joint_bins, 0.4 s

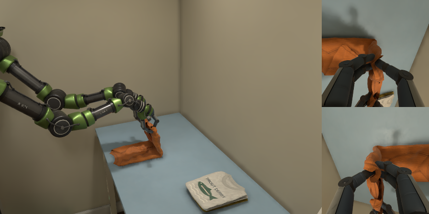R joints -15 36 64 -17 -46 -160, 788 -64 974, 27 0 -96, -96 -1 -27, 0, tips 0 -6 141, 12 7 143, -12 7 143. L joints -15 35 66 -17 -47 -160, 786 72 977, 28 0 -96, 96 1 28, 0, tips 0 7 141, 12 -9 144, -12 -9 144. Torso joints 688. Base. Camera 379 -1366 1693, 31 87 -39, 94 -35 -3

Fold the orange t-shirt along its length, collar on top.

125 107 150 121 132 134 0 128 128 128 128 128 128 128 128 128 125 108 150 122 132 133 0 128 127 128 128 128 128 128 128 128 128 128 128 128
